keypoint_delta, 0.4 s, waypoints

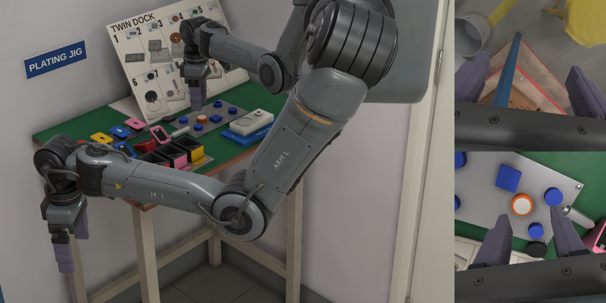R -104 894 1799, 0 100 -6, -21 -6 -98, 48. L -323 863 1108, 0 100 0, -10 0 -100, 94. Base. Camera 1783, -1 51 86, 100 3 0

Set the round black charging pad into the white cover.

R433503524525501481469499507 L500500500 B500500500
